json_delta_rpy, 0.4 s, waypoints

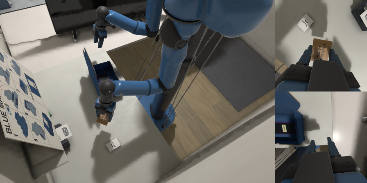R 384 -208 943, 18 11 -98, 51 -86 0, 42. L 352 310 923, 9 19 -98, 89 -45 0, 59. Base. Camera 323 724 1877, -15 -50 -85, -99 11 11

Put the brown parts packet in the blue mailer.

{"right": {"position": {"x": 0.2, "y": 0.2, "z": 0.0}}, "left": {"position": {"x": -73.7, "y": -136.7, "z": 10.5}, "rotation": {"roll": -0.4, "pitch": 0.0, "yaw": -24.6}, "grip": 0.56}, "base": {"forward": 0.1, "left": 0.2, "turn_left": 0.0}}
